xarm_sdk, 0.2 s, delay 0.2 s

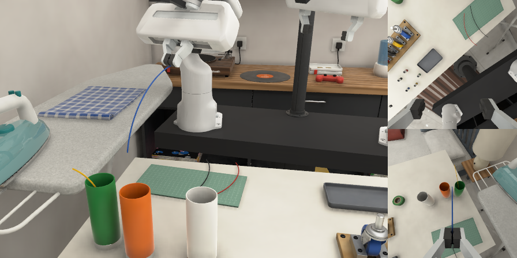R 653 -232 1111, 62 -20 -76, -30 -95 0, 2. L 483 34 1147, 1 -9 -100, -60 -80 6, 80. Camera 1249 -11 1233, -89 -27 -38, -29 96 -1
right.set_servo_cartesian([652.6, -231.8, 1110.8, 179.8, -40.7, -17.3])
right.set_gripper_position(22)
left.set_servo_cartesian([482.9, 34.2, 1146.8, 176.6, -3.6, -36.8])
left.set_gripper_position(850)

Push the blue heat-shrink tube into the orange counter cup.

right.set_servo_cartesian([700.3, -202.4, 1084.1, 179.8, -35.5, -16.9])
right.set_gripper_position(62)
left.set_servo_cartesian([482.9, 34.0, 1146.9, 176.5, -3.5, -36.8])
